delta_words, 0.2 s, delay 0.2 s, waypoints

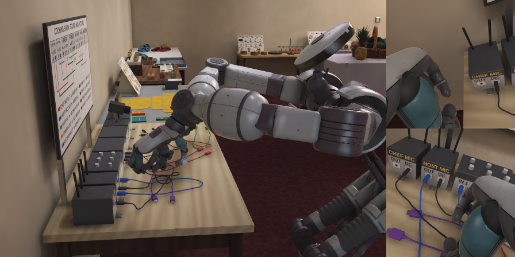R -89 612 1449, 2 95 -30, -100 0 -5, 19, tips 24 31 133, 25 85 135, 9 54 92. L -139 518 1172, -6 99 12, 89 0 45, 5, tips 24 -40 133, 26 -77 135, 9 -54 92. Base. Camera 702, 0 30 95, 100 0 0

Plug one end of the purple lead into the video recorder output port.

R right 9 down 27 near 52 tipnear 2 cw 3 open 1t500500500i500500500m500501499 L right 20 up 18 near 19 tipnear 3 cw 18 tipright 1t500500500i499500500m500499499 B499500500
